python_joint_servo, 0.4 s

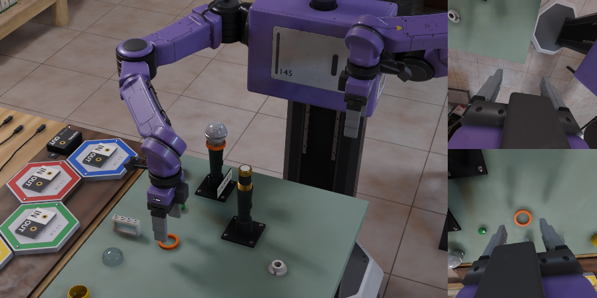R joints 87 31 89 74 -58 -105 -18, 598 -167 58, 0 0 -100, 100 7 0, 71. L joints 154 55 58 138 -19 -100 13, 301 160 232, 0 0 -100, -100 -4 0, 80. Torso joints 664. Camera 1642 399 1118, -75 -31 -59, -39 92 0
right.servo_j([1.522, 0.544, 1.549, 1.286, -1.019, -1.835, -0.323])
right.gripper.move(0.071)
left.servo_j([2.695, 0.952, 1.011, 2.403, -0.332, -1.737, 0.222])
left.gripper.move(0.080)
torso.move(0.664)

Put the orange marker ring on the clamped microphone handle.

right.servo_j([1.492, 0.537, 1.547, 1.272, -1.057, -1.800, -0.344])
right.gripper.move(0.062)
left.servo_j([2.696, 0.952, 1.012, 2.400, -0.328, -1.739, 0.221])
torso.move(0.663)
